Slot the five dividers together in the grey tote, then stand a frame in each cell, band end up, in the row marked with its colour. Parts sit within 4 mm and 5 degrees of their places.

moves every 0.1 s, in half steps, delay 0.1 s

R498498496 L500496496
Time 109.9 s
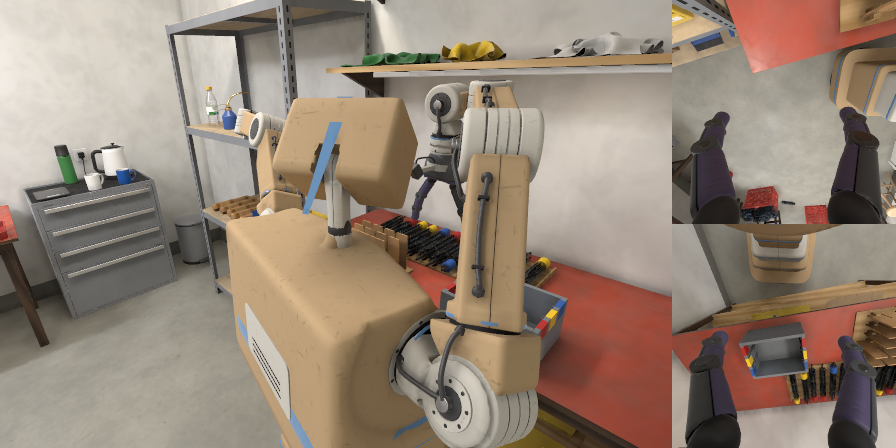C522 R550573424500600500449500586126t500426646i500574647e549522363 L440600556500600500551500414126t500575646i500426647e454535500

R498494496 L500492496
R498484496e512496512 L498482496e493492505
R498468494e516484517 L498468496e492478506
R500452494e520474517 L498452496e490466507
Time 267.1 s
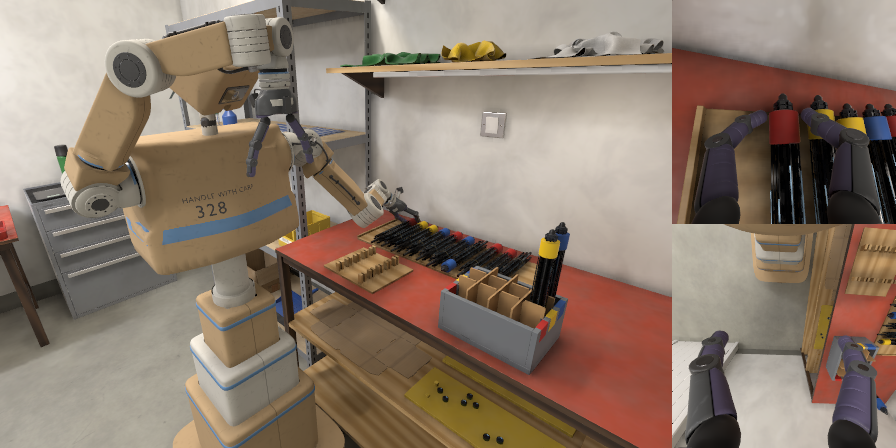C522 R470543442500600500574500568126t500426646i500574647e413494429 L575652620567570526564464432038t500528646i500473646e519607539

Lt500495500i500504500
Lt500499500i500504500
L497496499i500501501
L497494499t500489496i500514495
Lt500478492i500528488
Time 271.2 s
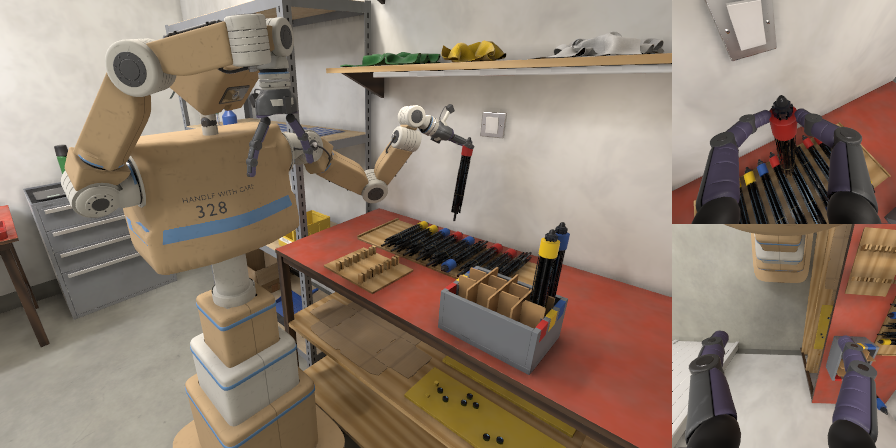C522 R470543442500600500574500568126t500426646i500574647e413494429 L607561562586546524526501404025t500520645i500478646e526592559

L517472391499524498500
L515474392500524500500t500474488
L512474389500522500500
L508476390499520498500
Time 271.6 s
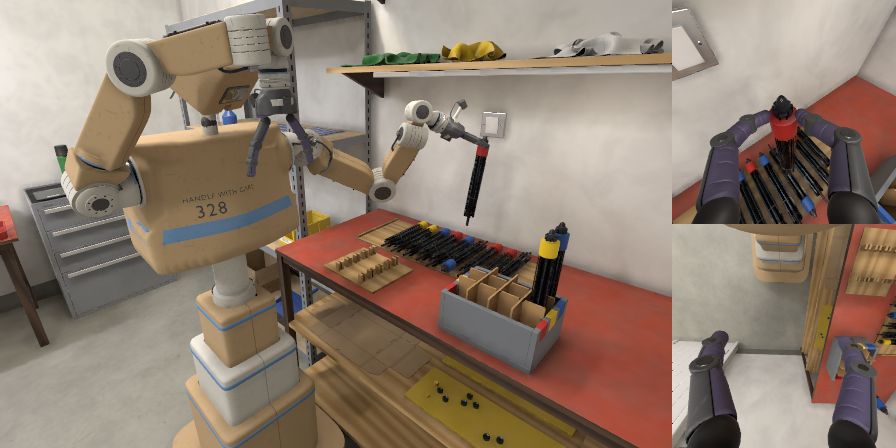C522 R470543442500600500574500568126t500426646i500574647e413494429 L611556540588546510511501401025t500520645i500478646e532589549

L504478386498520496500
L499482385498518496500
L495486385498516496500
L489488387498512496500
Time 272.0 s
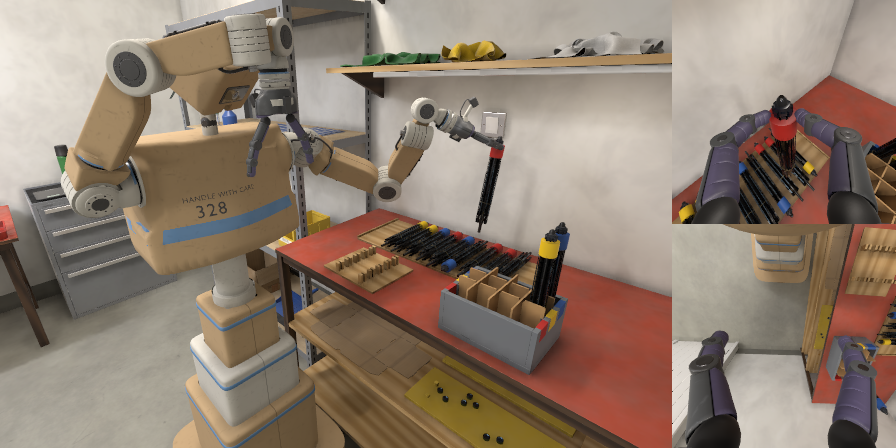C522 R470543442500600500574500568126t500426646i500574647e413494429 L613553516590544500499501400025t500520645i500478646e536585540

L484490385498510494500
L479492387498508494500
L476494386498508494500
L474496387500508494500
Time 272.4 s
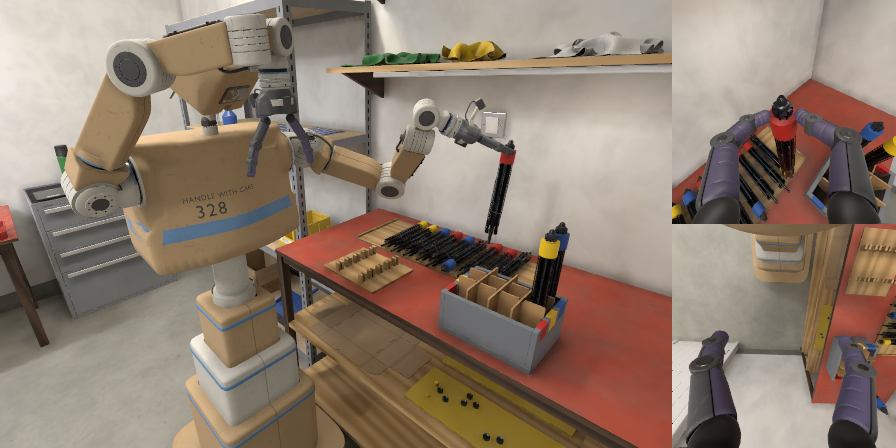C522 R470543442500600500574500568126t500426646i500574647e413494429 L610552493591541494494501400025t500520645i500478646e539581534

L473498384499506492500
L471498386497506493500
L471498384497506493500
L470496387498506494500
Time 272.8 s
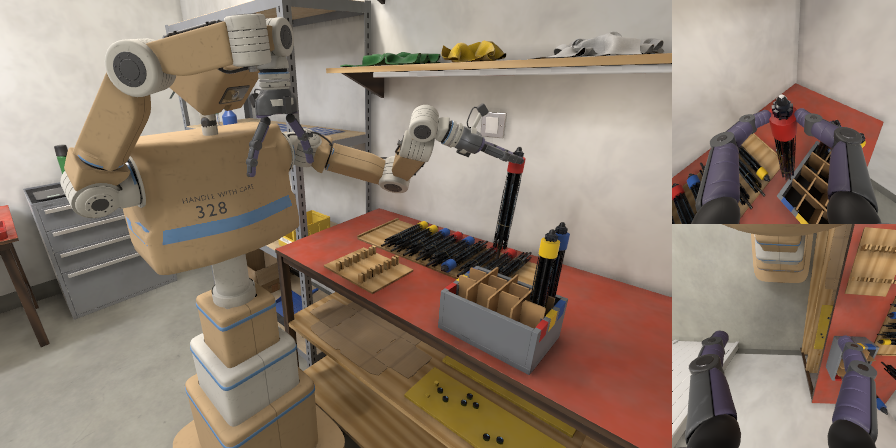C522 R470543442500600500574500568126t500426646i500574647e413494429 L605552470593536491490501400025t500520645i500478646e541574527

L470496387500506494500
L470498387498506494500
L471498391497504493500
L473498396497504493500
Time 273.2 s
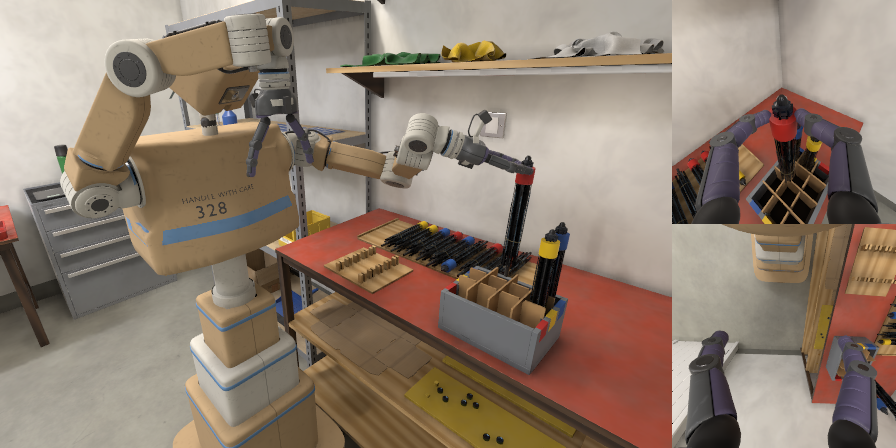C522 R470543442500600500574500568126t500426646i500574647e413494429 L600552447594532488487500401025t500520645i500478646e541567514

L476496412500504494500
L479496429500504496500
L485496454t500475489i500540478
L489496474499502498500
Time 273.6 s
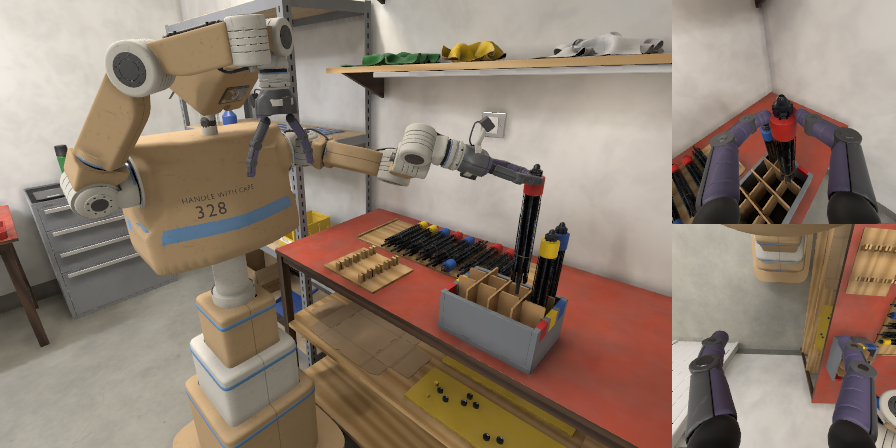C522 R470543442500600500574500568126t500426646i500574647e413494429 L596552430595528487486501401025t500520645i500478646e538562501

L493496490
hold
hold
L496496500
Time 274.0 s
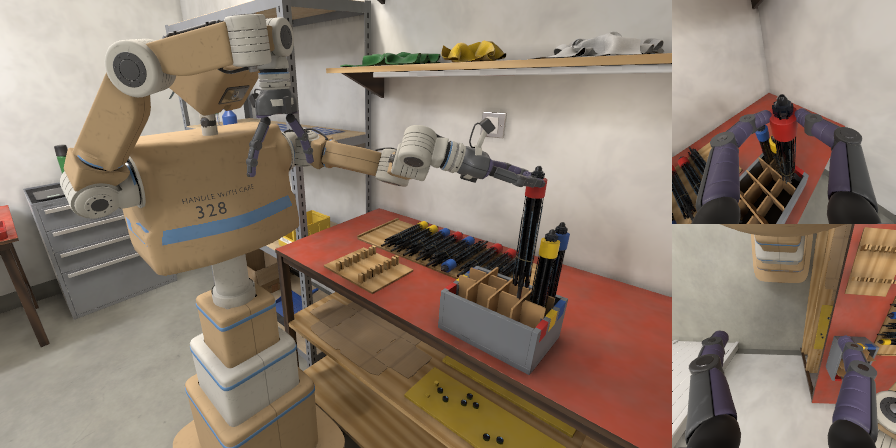C522 R470543442500600500574500568126t500426646i500574647e413494429 L595552428595528486485500401025t500520645i500478646e536561498

hold
hold
hold
hold
hold
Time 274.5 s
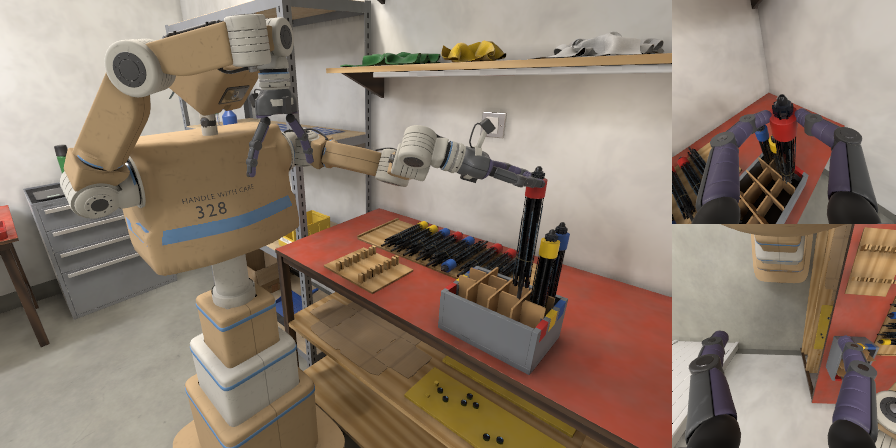C522 R470543442500600500574500568126t500426646i500574647e413494429 L595552428595528486485500401025t500520645i500478646e536561498

hold
L503498492
L513502484501500502500
L517512478
L519526477
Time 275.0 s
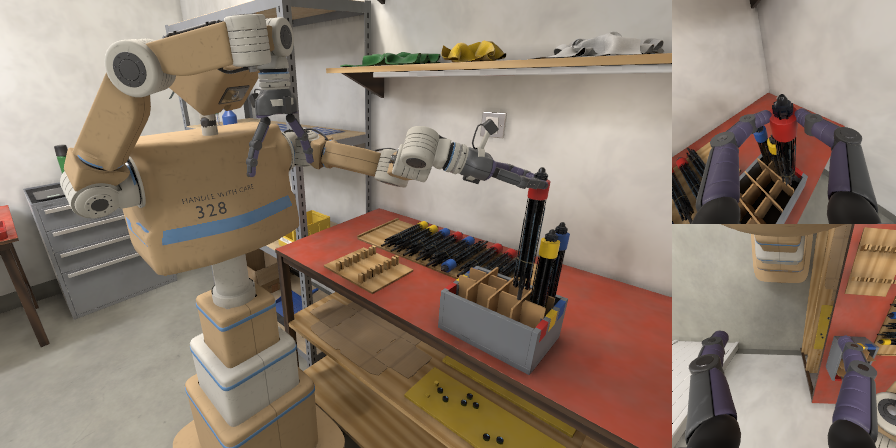C522 R470543442500600500574500568126t500426646i500574647e413494429 L597553426595528486485501401025t500520645i500478646e535561497

L515544483
L507560491
L499576498
L496582502
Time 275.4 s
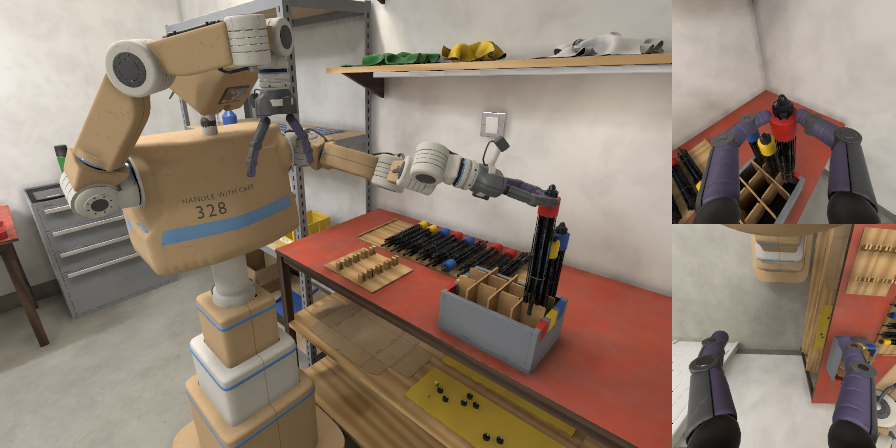C522 R470543442500600500574500568126t500426646i500574647e413494429 L601562422595529486485501401025t500520645i500478646e533565494

L496584500
L496574500
L494560500
L494544502
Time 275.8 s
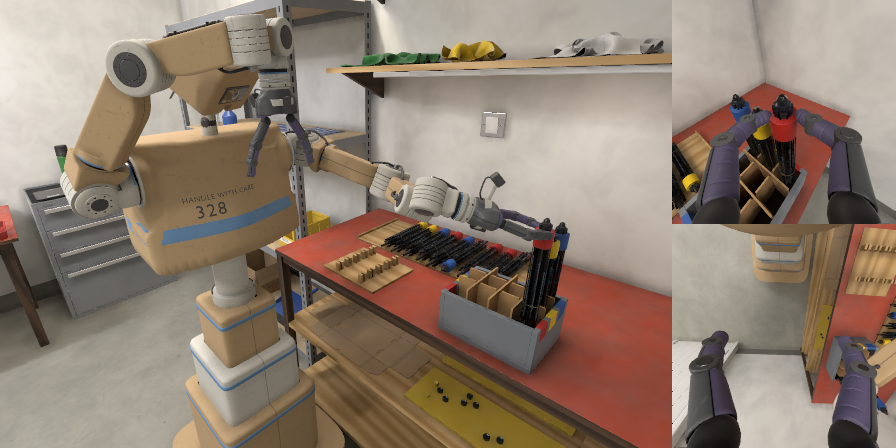C522 R470543442500600500574500568126t500426646i500574647e413494429 L601579422595529486485501401025t500520645i500478646e532572496

L496528502
L496516500
L496510502501500502500
L496504502
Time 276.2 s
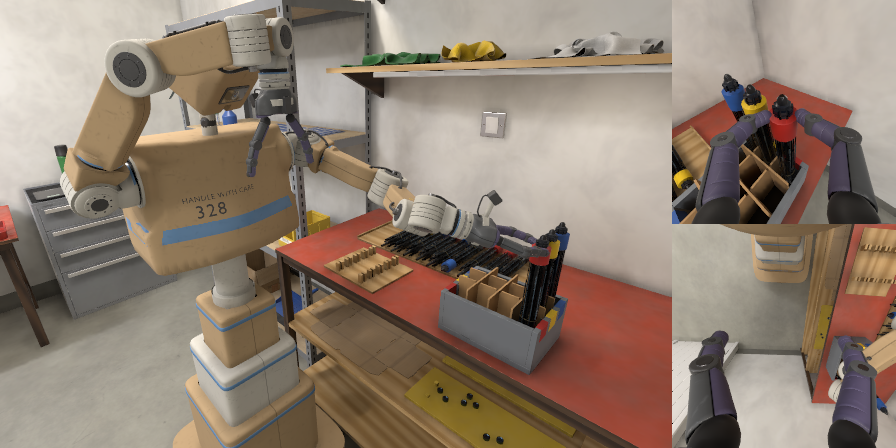C522 R470543442500600500574500568126t500426646i500574647e413494429 L601587422595529486485501401025t500520645i500478646e531575496

L496500502
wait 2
L496500502t500480492i500531485
Lt500493498i500512497
Lt500501500i500499500
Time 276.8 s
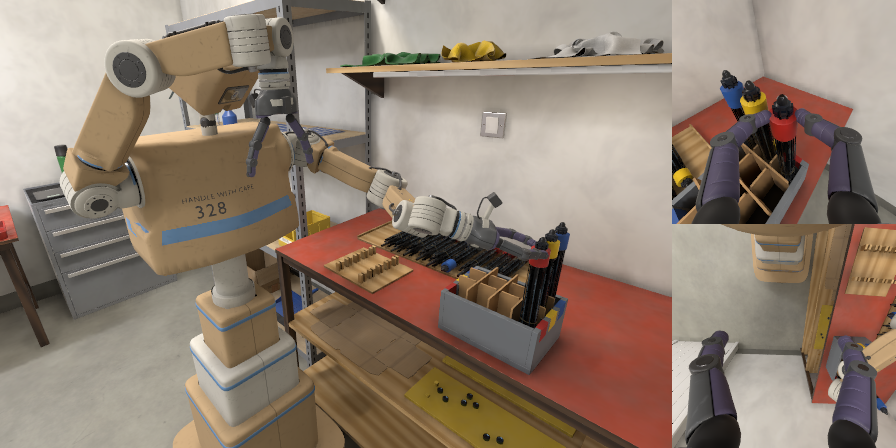C522 R470543442500600500574500568126t500426646i500574647e413494429 L600588422595529486485501401025t500521645i500478646e531576496

L498498501500500500500t500503500i500497500
Lt500504500i500495500
L496494500t500506500i500495500
hold
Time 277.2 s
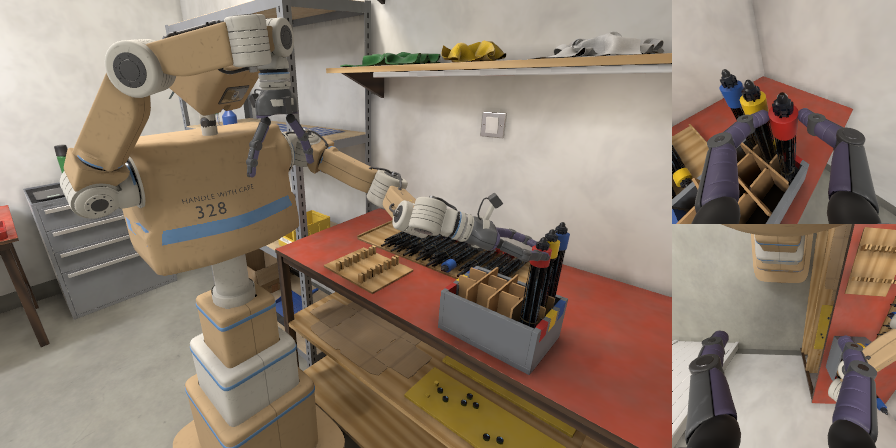C522 R470543442500600500574500568126t500426646i500574647e413494429 L601589422594530486485501401033t500525646i500474646e531576496

hold
hold
hold
hold
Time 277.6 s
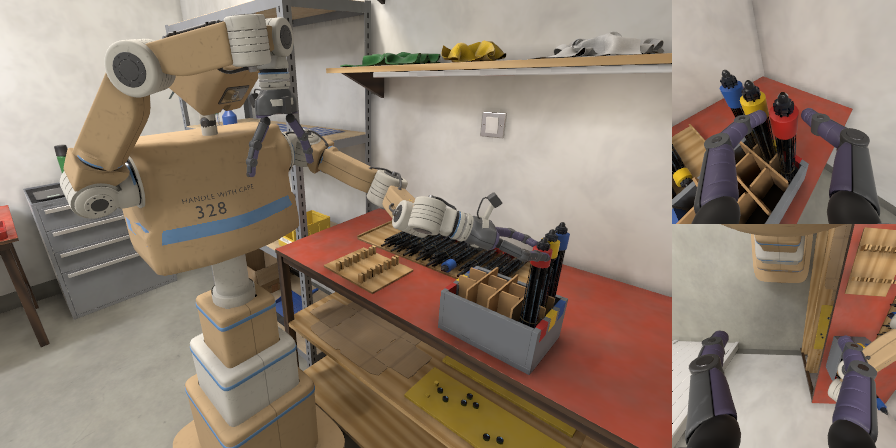C522 R470543442500600500574500568126t500426646i500574647e413494429 L600588422595529486485501401040t500529646i500471646e531576496

hold
hold
hold
hold
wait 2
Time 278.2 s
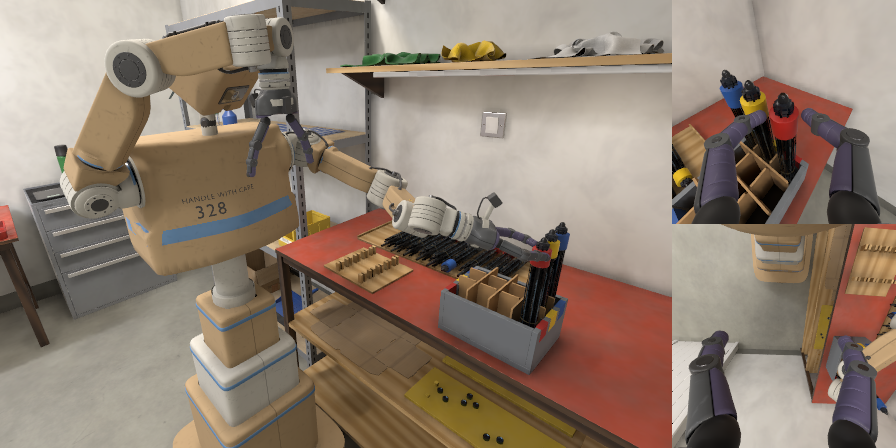C522 R470543442500600500574500568126t500426646i500574647e413494429 L601588422595529486485501401040t500529646i500471646e531576496

hold
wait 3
L501498502t500497500i500503500
L504500500t500495500i500504500
Li500504500
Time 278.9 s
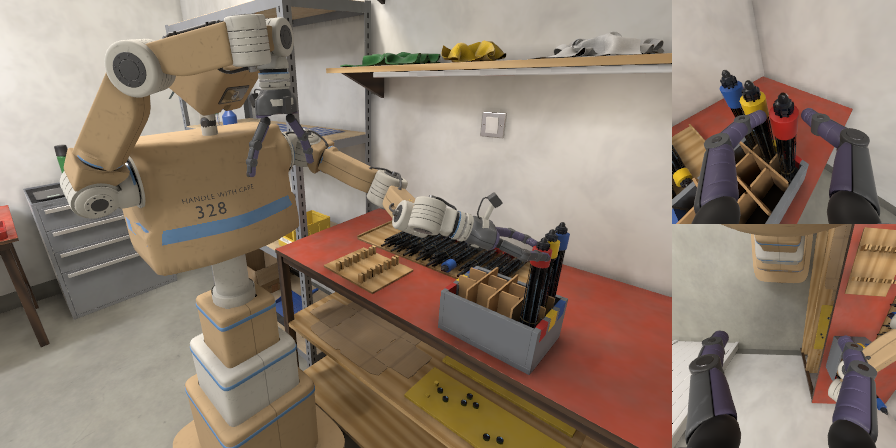C522 R470543442500600500574500568126t500426646i500574647e413494429 L601588422595529486485501401040t500528646i500472646e531576496

L498496501t500495500i500504500
Lt500496500i500504500
L496496502t500496500i500504500
Lt500496499i500507498
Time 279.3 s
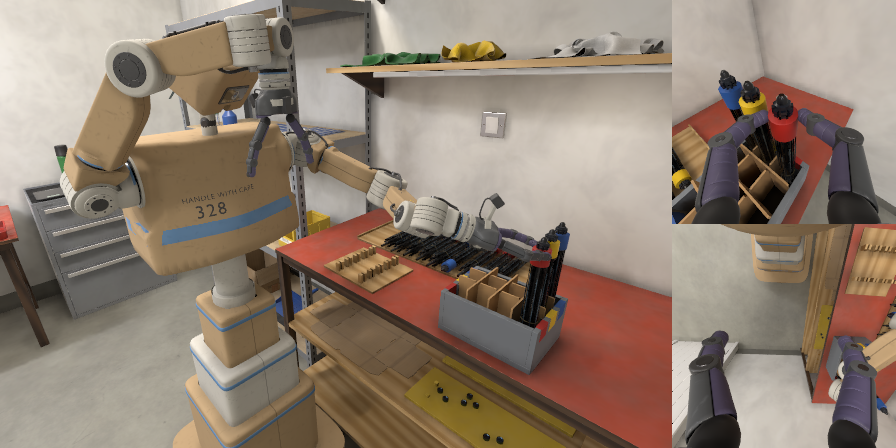C522 R470543442500600500574500568126t500426646i500574647e413494429 L602589422595529486485501401030t500523646i500476646e531576495

L496494502t500485494i500522491
L496490502t500476489i500535483
L496486502t500474487i500538480
Lt500474488
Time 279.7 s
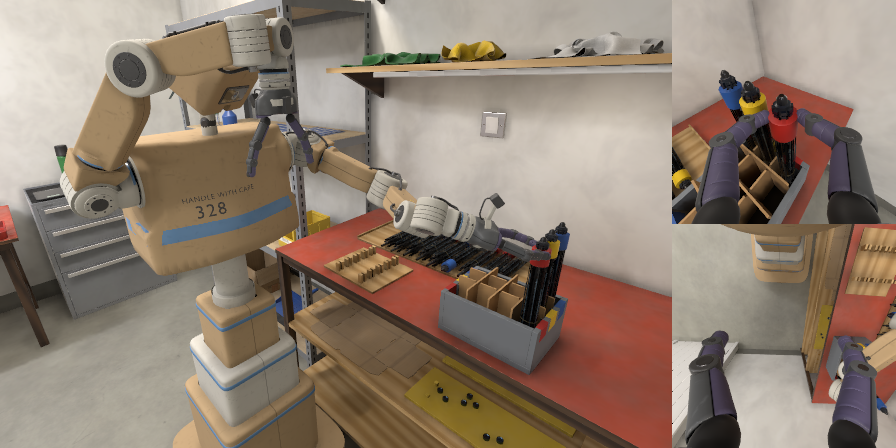C522 R470543442500600500574500568126t500426646i500574647e413494429 L602588422594530486485501401026t500521645i500478646e531576495

L493490503t500474488i500538481
hold
L493496503
L494498502
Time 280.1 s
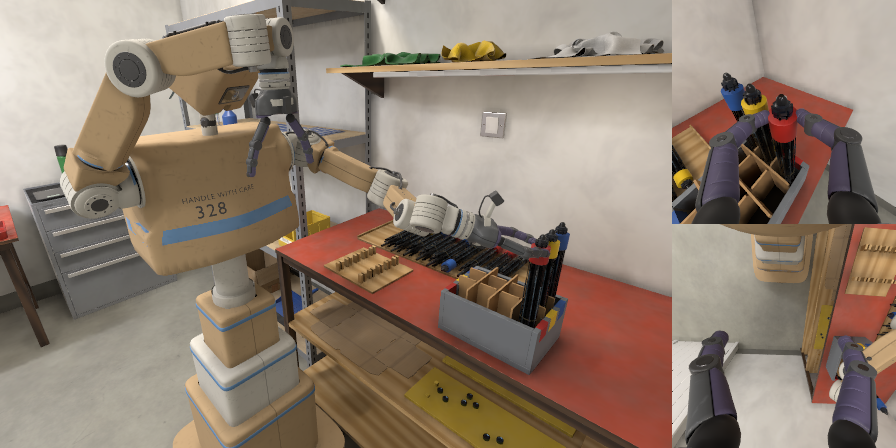C522 R470543442500600500574500568126t500426646i500574647e413494429 L601587422594530486485501401025t500520645i500478645e531575496

L494502502
L496504502
L496504502
hold
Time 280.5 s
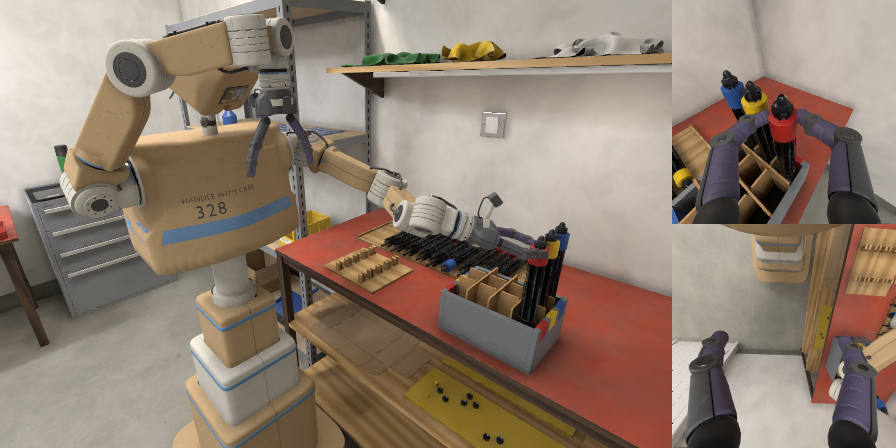C522 R470543442500600500574500568126t500426646i500574647e413494429 L601588423595529486485501401025t500520645i500478645e531576496

hold
L496500502t500486495i500521493
Lt500501500i500501500
Lt500502500i500498500
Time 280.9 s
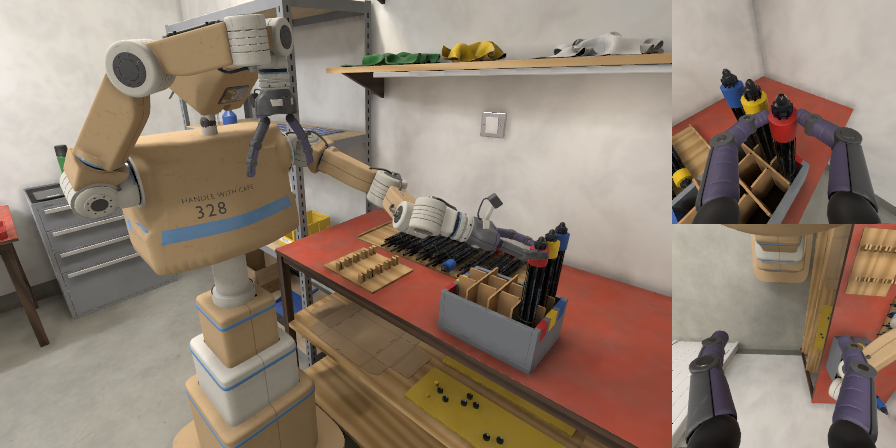C522 R470543442500600500574500568126t500426646i500574647e413494429 L601589423595529486485500401026t500520645i500478646e531576496

Lt500504500i500496500
L496496500
hold
Lt500503500
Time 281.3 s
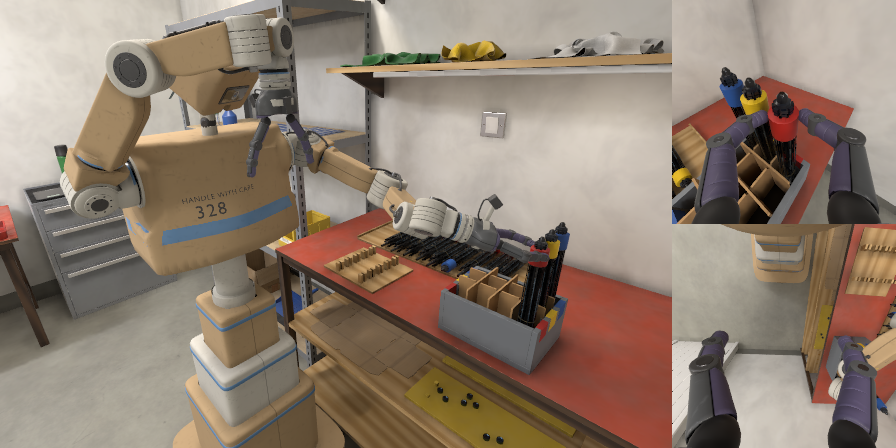C522 R470543442500600500574500568126t500426646i500574647e413494429 L601589423595529486485501401034t500525645i500474646e531576496

L496494502t500503500i500499500
hold
hold
Lt500501501i500499501
hold
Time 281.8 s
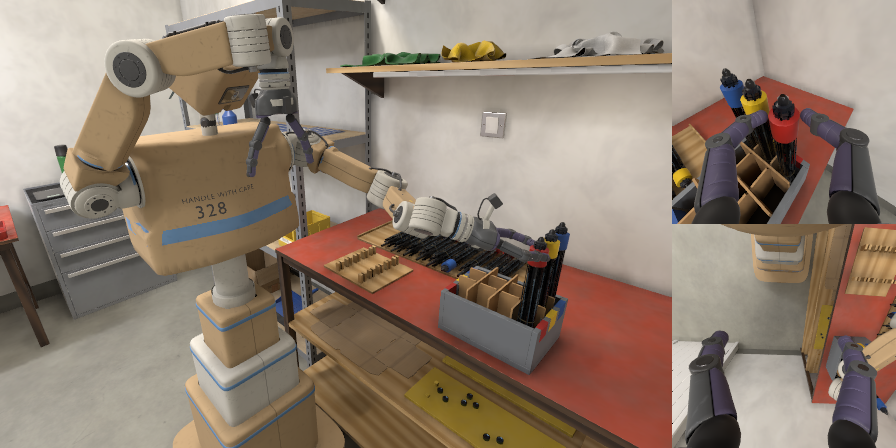C522 R470543442500600500574500568126t500426646i500574647e413494429 L601589423595529486485501401038t500528645i500473646e531576496

hold
hold
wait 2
L477482503
L459468506
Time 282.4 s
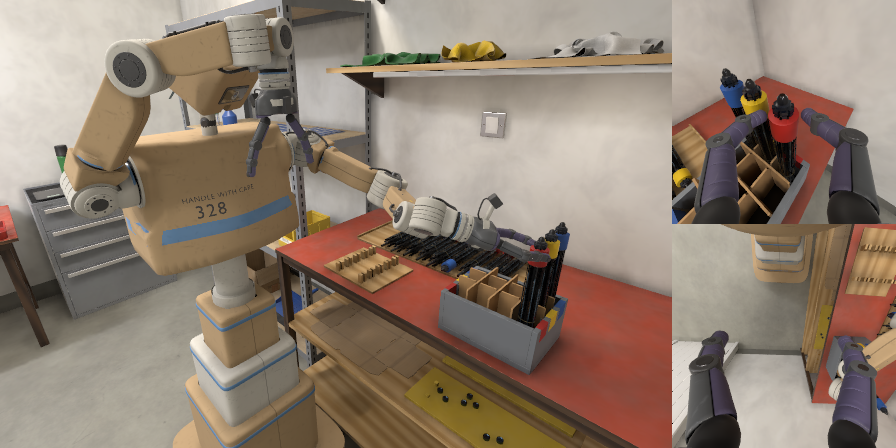C522 R470543442500600500574500568126t500426646i500574647e413494429 L601589423595529486485501401039t500528646i500472647e531576496

L447460514500500504500
L443460520498500510500
L454472530496498517500
L469486544497496523500
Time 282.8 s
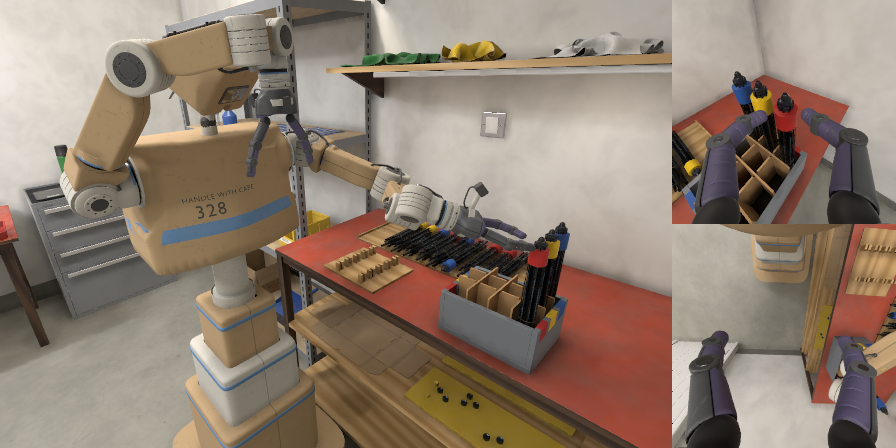C522 R470543442500600500574500568126t500426646i500574647e413494429 L592583425593532485484499401039t500528646i500472647e534573499

L489508567495494528500
L504524587491492530500
L518536599490490524500
L525542605492490517500
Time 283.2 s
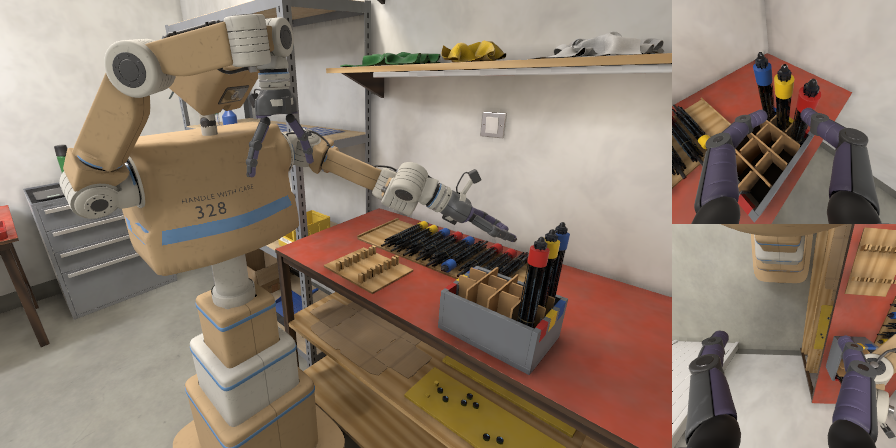C522 R470543442500600500574500568126t500426646i500574647e413494429 L589584437586548486488493401039t500528646i500472647e536578508

L528546603494490507500
L529548600494490502500
L531548600495490498500
L530548598495490498500
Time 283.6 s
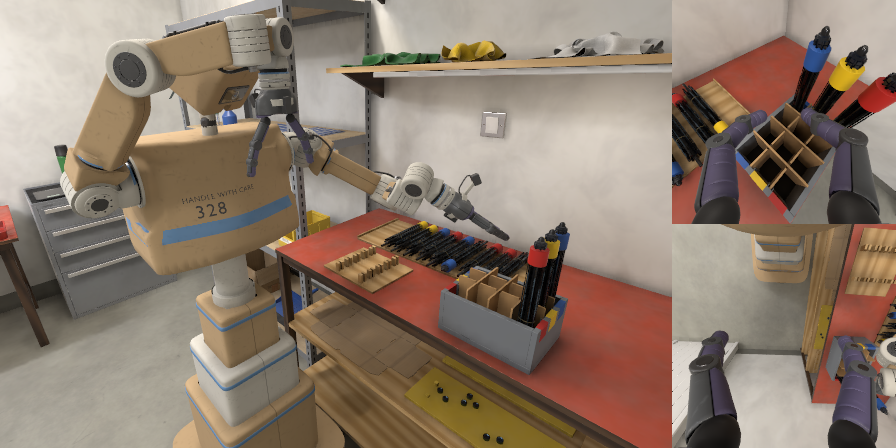C522 R470543442500600500574500568126t500426646i500574647e413494429 L596595459583554489495487401039t500528646i500472647e535588524

L530548598495490498500
L529548600495490498500
L525544600495488498500
L521544602496488500500e439558535
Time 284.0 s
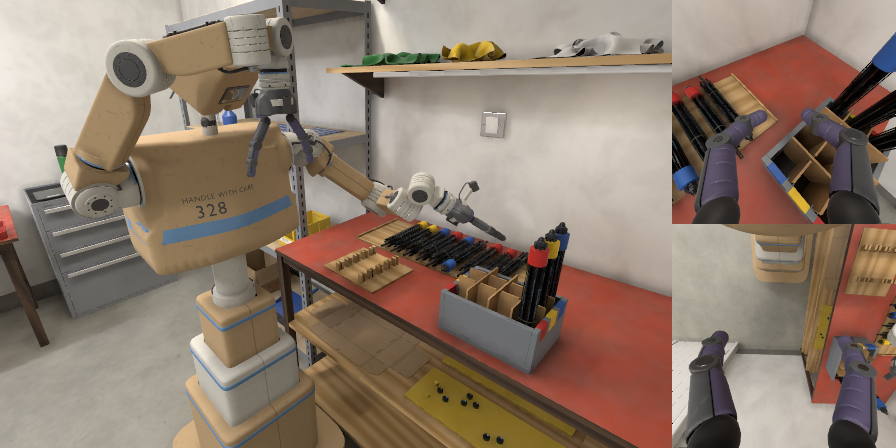C522 R470543442500600500574500568126t500426646i500574647e413494429 L603605479584553491501482402039t500528646i500472647e528599537

L514542600496486500500e436554529
L508542607494486500500e432552520
L499536611494484500500e430546514
L492534614494484502500
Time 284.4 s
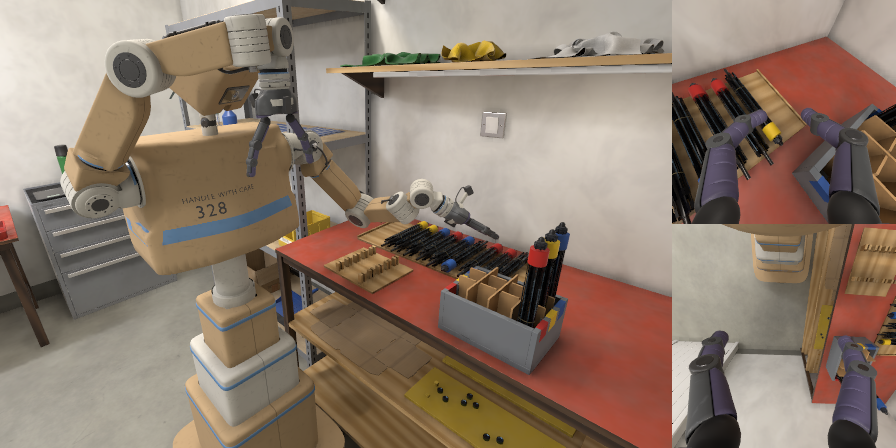C522 R470543442500600500574500568126t500426646i500574647e413494429 L607614500585553496510478403039t500528646i500472647e514610544

L485530613496482502500
L479528611494482502500
L472522609494482502500
L467520612495482504500e449522487
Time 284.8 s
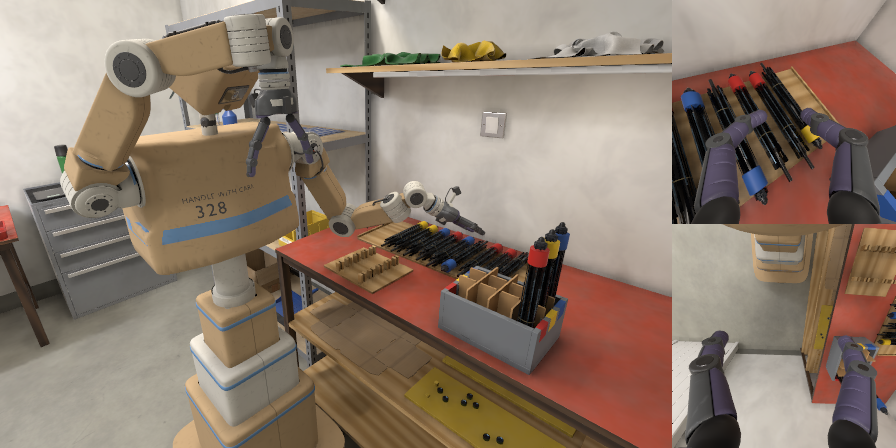C522 R470543442500600500574500568126t500426646i500574647e413494429 L605621523583555504521475405039t500528646i500472647e500618544

L464516611495482504500e460516482
L462516610493482505500
L460518610493480505500
L462516605495482504500
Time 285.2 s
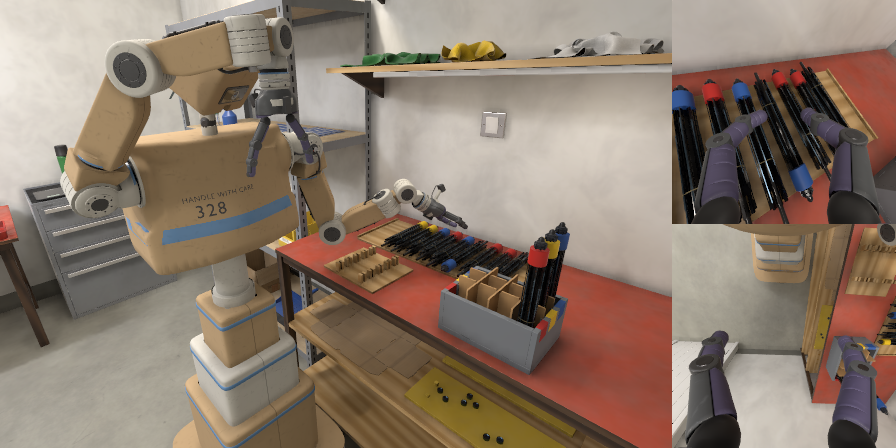C522 R470543442500600500574500568126t500426646i500574647e413494429 L598626546581558511533472410039t500528646i500472647e490623538

L463516607495482504500
L461516608493482505500
L460516610493482505500e539488484
L459516613493482505500
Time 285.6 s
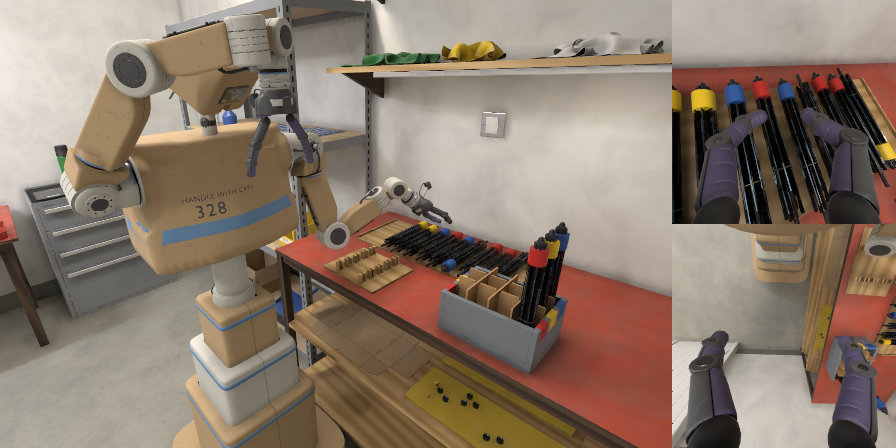C522 R470543442500600500574500568126t500426646i500574647e413494429 L591630567577561518544469416039t500528646i500472647e493622527

L459516613495482504500
L456516612493482503500
L457516609493482503500
L458516607493482503500e522490558
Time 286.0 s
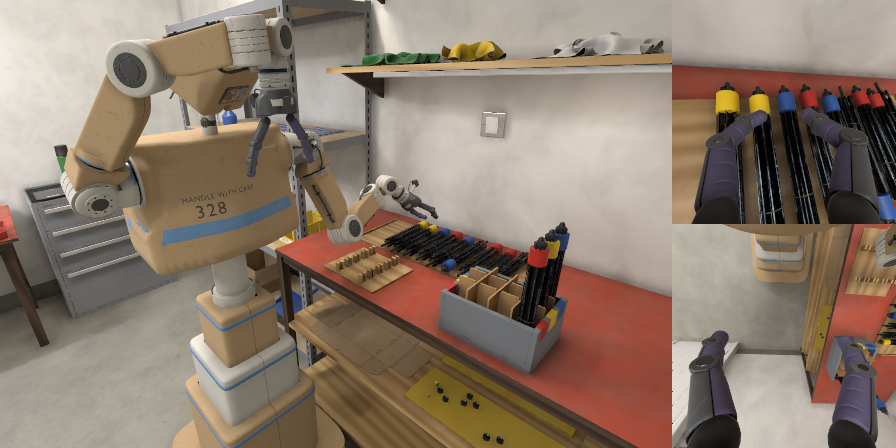C522 R470543442500600500574500568126t500426646i500574647e413494429 L584635590573564524554467423039t500528646i500472647e503618527

L465512591495486504500
L473506570496488502500
L482502540
hold
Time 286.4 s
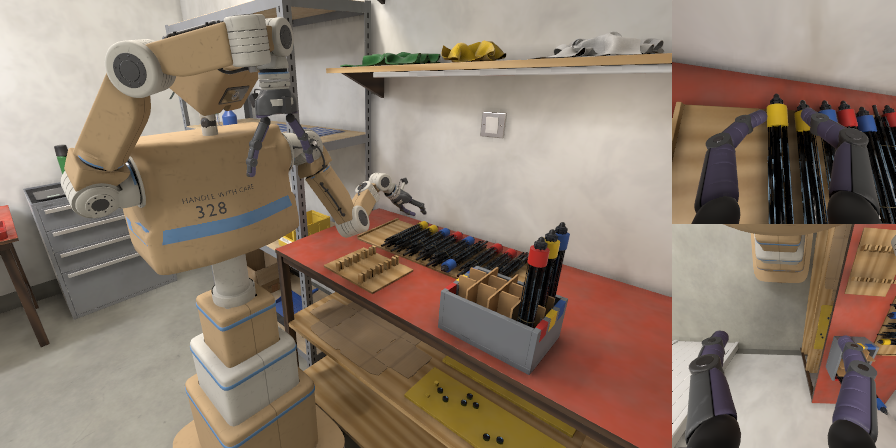C522 R470543442500600500574500568126t500426646i500574647e413494429 L578638609569567528562464431039t500528646i500472647e508616537

hold
hold
L507512501
L518528501
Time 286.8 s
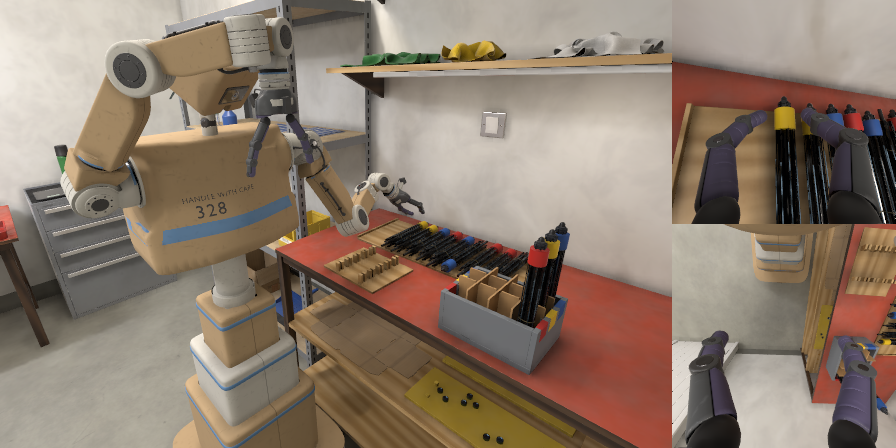C522 R470543442500600500574500568126t500426646i500574647e413494429 L577638611569567529563464431039t500528646i500472647e508616538

L520536500
L515532500
L515530500
L515528500
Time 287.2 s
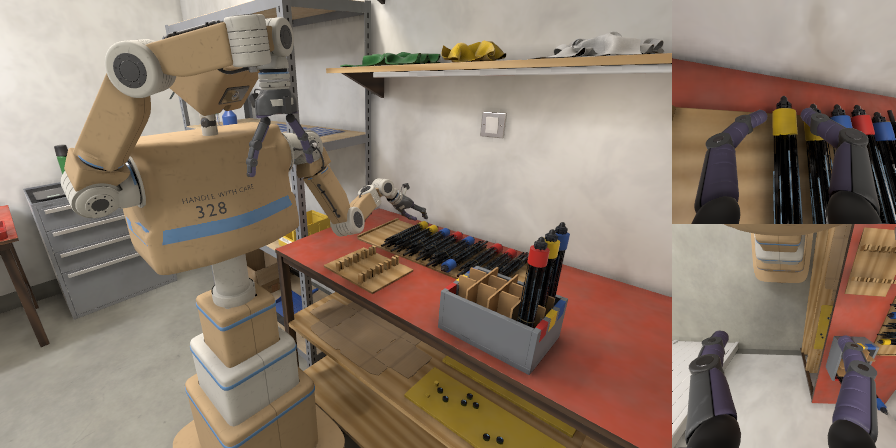C522 R470543442500600500574500568126t500426646i500574647e413494429 L581645611569567528563464431039t500528646i500472647e504617541

L513524501
L512520502
L507510501
hold
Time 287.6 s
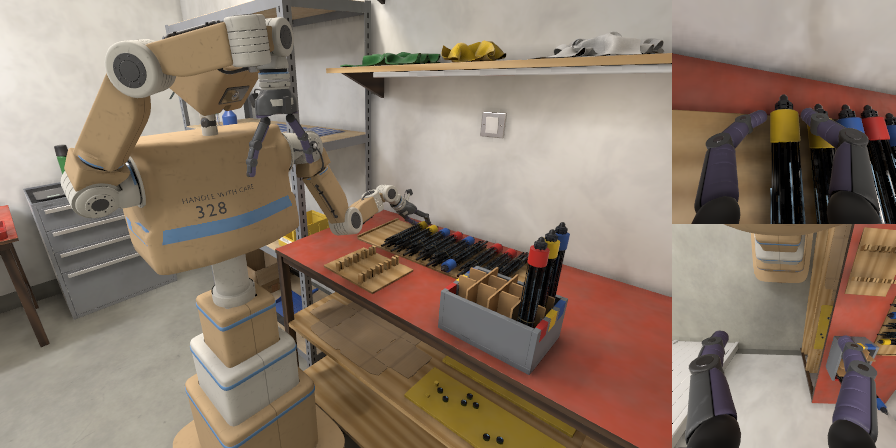C522 R470543442500600500574500568126t500426646i500574647e413494429 L584651611569567529563464431039t500528646i500472647e502618542

hold
Li500499500
Lt500494500i500506500
L497498499500500500500
Lt500494500
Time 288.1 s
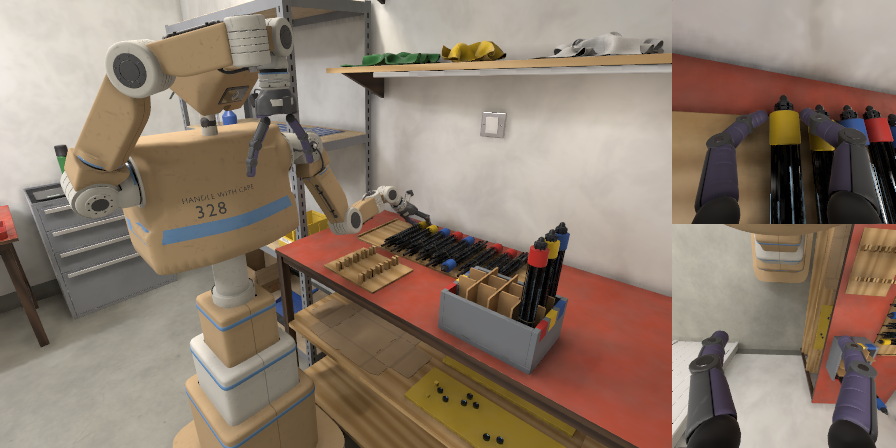C522 R470543442500600500574500568126t500426646i500574647e413494429 L585652611569567529563464431034t500525646i500474647e502618543

L496498502t500494500i500506500
Lt500489496i500515495
Lt500480491i500530487
L497496499t500472486i500540478
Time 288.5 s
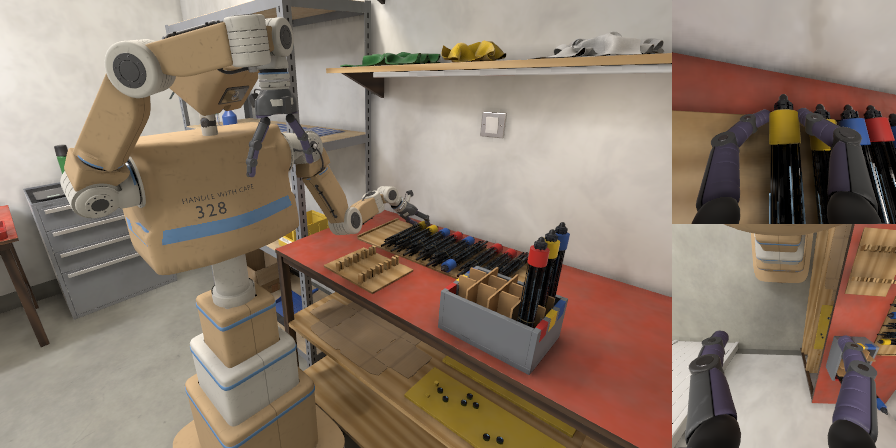C522 R470543442500600500574500568126t500426646i500574647e413494429 L585652611569567529563464431027t500522646i500478647e502618543

L497494499
Lt500472487i500540478
L497492499501500502500
L497490499503500503500t500473487
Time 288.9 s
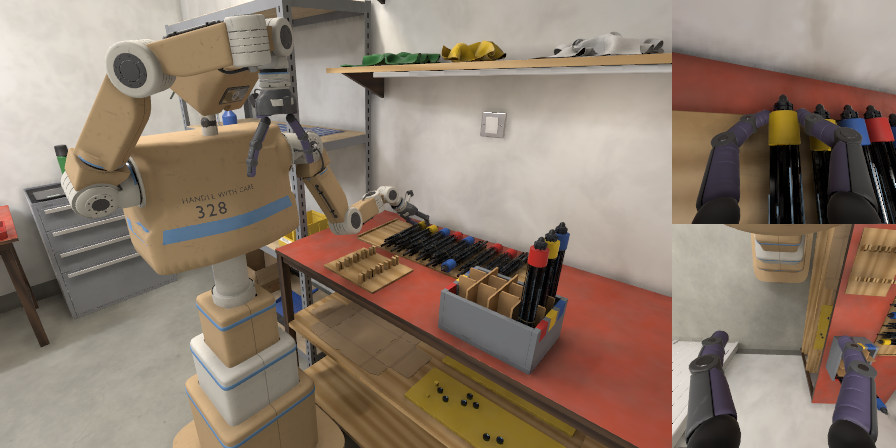C522 R470543442500600500574500568126t500426646i500574647e413494429 L585652611569567529563464431025t500521646i500478646e502618542

L498486501507500506500
L497482499510500509500
L499476498514500512500
L499474498514500513500
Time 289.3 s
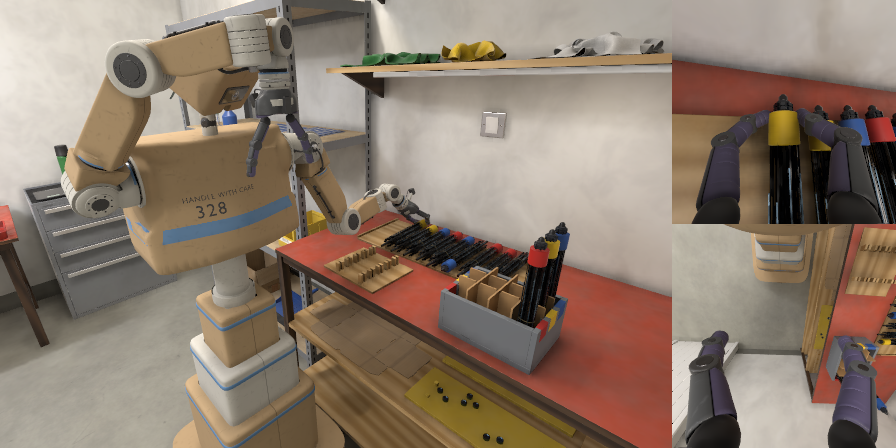C522 R470543442500600500574500568126t500426646i500574647e413494429 L585650611565569532565471430025t500521645i500478646e501618543

L499472498515500515500
L499472498515500515500
L500468496517500515500
L500462496514500513500
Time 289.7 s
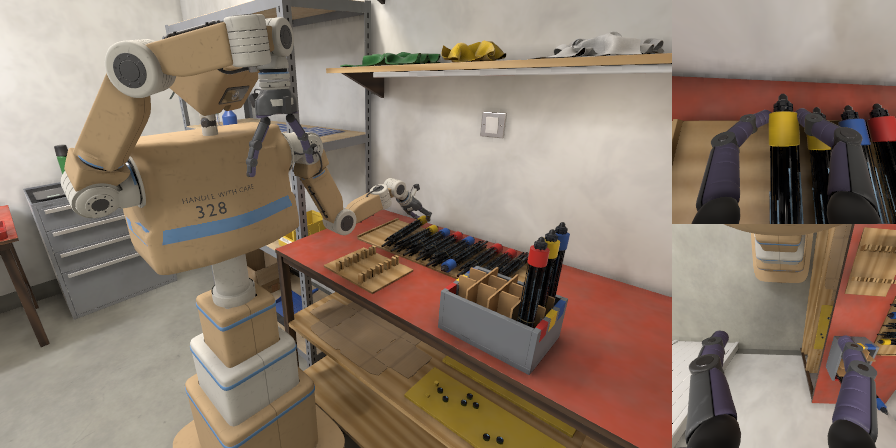C522 R470543442500600500574500568126t500426646i500574647e413494429 L585645611558571540567486427025t500521645i500478646e497619548

L499448498514500512500
L499434498512500508500
L499414498509500505500
L499394498507500501500
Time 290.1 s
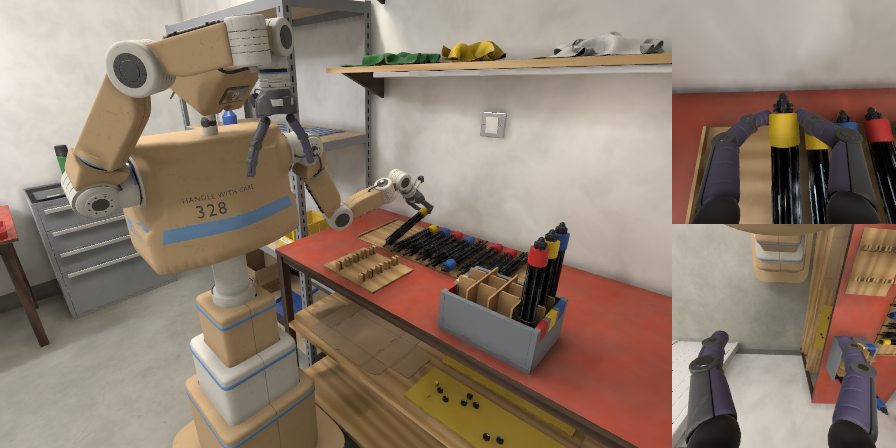C522 R470543442500600500574500568126t500426646i500574647e413494429 L585635610553571547568498427025t500521645i500478646e495617557

L498376501
L498370501504500498500
L501364497503502497500
L505364491504504494500
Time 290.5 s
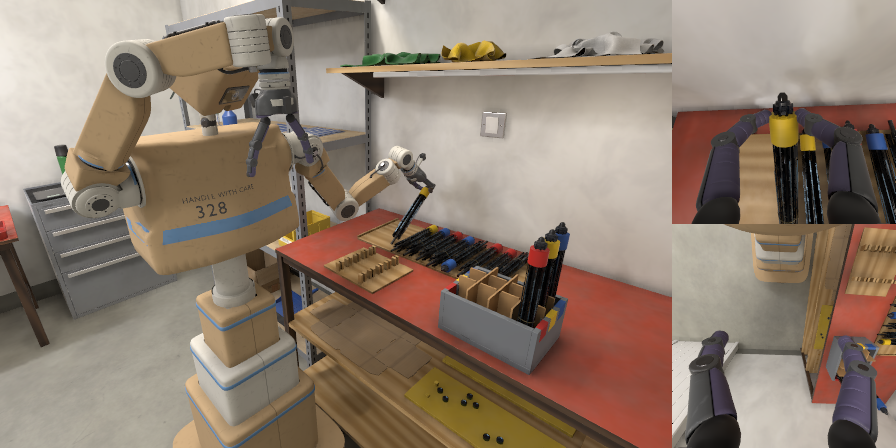C522 R470543442500600500574500568126t500426646i500574647e413494429 L585611610553569550568501427025t500520645i500478646e500611565

L514368481506506493500e555452516
L522380471509510490500
L534390451512516486500
L542408430511522485500
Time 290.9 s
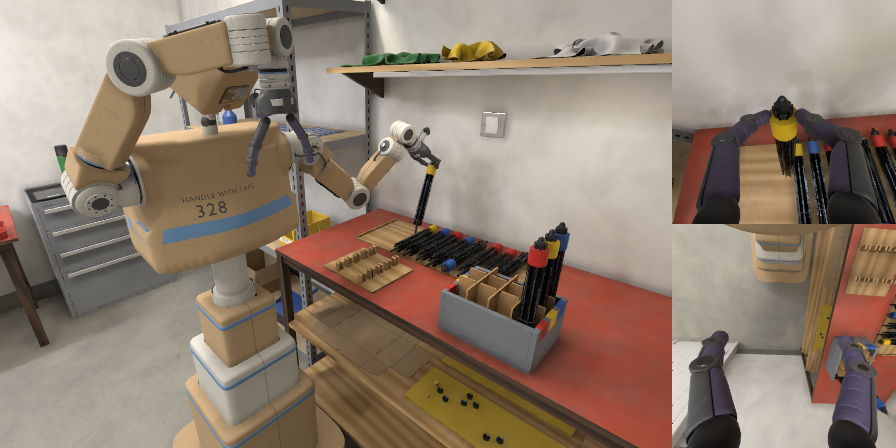C522 R470543442500600500574500568126t500426646i500574647e413494429 L590586606560563550564501423025t500520645i500478646e511601568

L545426411511530485500
L542438400510534483500
L535450388508538483500
L526458382505540485500
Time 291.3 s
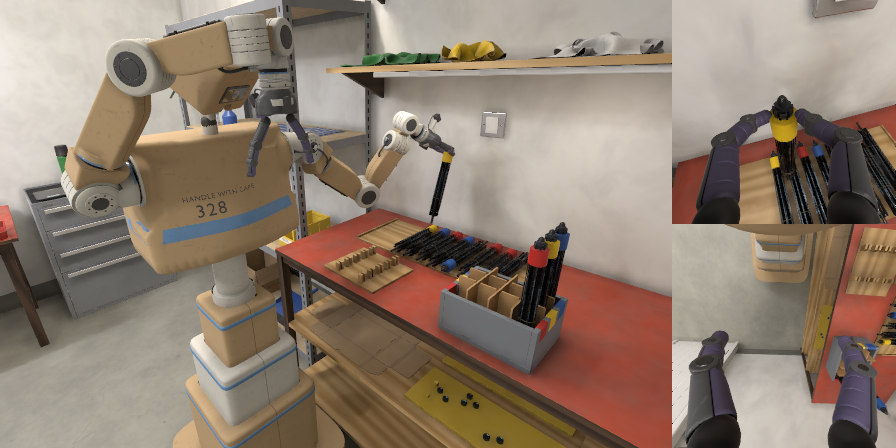C522 R470543442500600500574500568126t500426646i500574647e413494429 L599572587575552540547501412025t500520645i500478646e519598563

L519462375503544488500
L514466373503544488500
L512468373502544488500
L510468374500544489500
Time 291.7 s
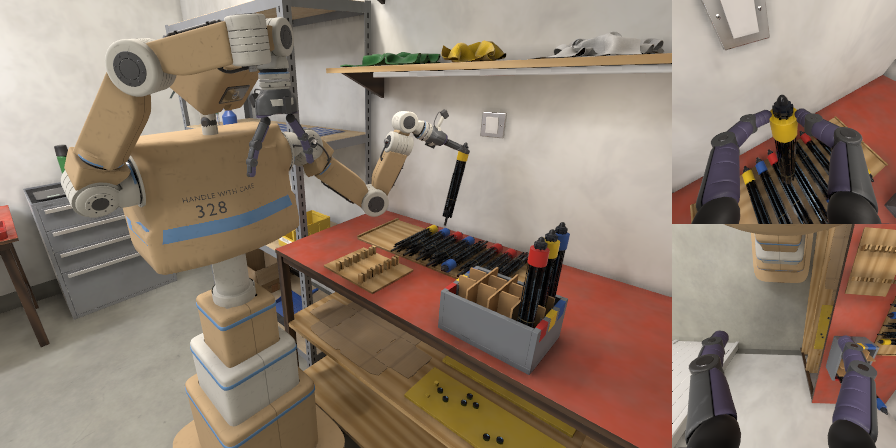C522 R470543442500600500574500568126t500426646i500574647e413494429 L604565560588544517519501402025t500520645i500478646e525600545

L511470376499544492500
L508470375498544490500
L507472373498544490500
L505472374499544492500
